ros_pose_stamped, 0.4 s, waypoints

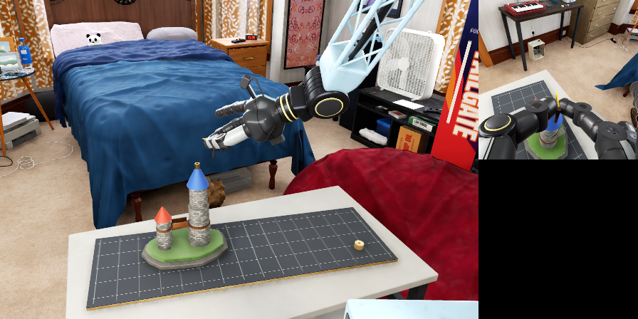R 619 438 333, 25 83 -50, 96 -27 5, 0, tips 0 -12 175, 30 99 175, 0 8 178, -30 95 176. Camera -224 386 706, 89 -1 -45, 0 -100 2
pose: {position: {x: 0.6188, y: 0.4384, z: 0.3327}, orientation: {x: -0.683, y: -0.533, z: -0.409, w: 0.286}}
gripper: {position: 0.0000}
thumb: {thumb_x: 0.0000, thumb_y: -0.0118, thumb_z: 0.1753}
index: {index_x: 0.0303, index_y: 0.0993, index_z: 0.1748}
middle: {middle_x: 0.0000, middle_y: 0.0082, middle_z: 0.1779}
ring: {ring_x: -0.0303, ring_y: 0.0947, ring_z: 0.1758}

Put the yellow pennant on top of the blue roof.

pose: {position: {x: 0.6206, y: 0.4700, z: 0.3303}, orientation: {x: -0.600, y: -0.651, z: -0.334, w: 0.325}}
thumb: {thumb_x: 0.0000, thumb_y: -0.0043, thumb_z: 0.1724}
index: {index_x: 0.0303, index_y: 0.0991, index_z: 0.1749}
middle: {middle_x: 0.0000, middle_y: -0.0045, middle_z: 0.1722}
ring: {ring_x: -0.0303, ring_y: 0.0953, ring_z: 0.1759}
